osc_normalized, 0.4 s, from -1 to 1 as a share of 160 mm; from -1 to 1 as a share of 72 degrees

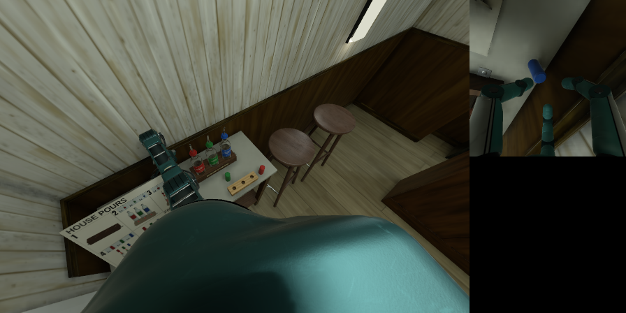R 606 123 913, 40 9 -91, 89 20 41, 55, tips 0 -36 152, 31 18 152, -31 18 152. Base. Camera 92 -28 1646, 47 -22 -85, -41 -91 0

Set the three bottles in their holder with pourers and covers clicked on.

[0.003, -0.002, -0.023, 0.000, 0.000, 0.000, 0.25, 0.000, 0.000, 0.000, 0.000, 0.000, 0.000, 0.000, 0.000, 0.000, 0.000, 0.000, 0.000]
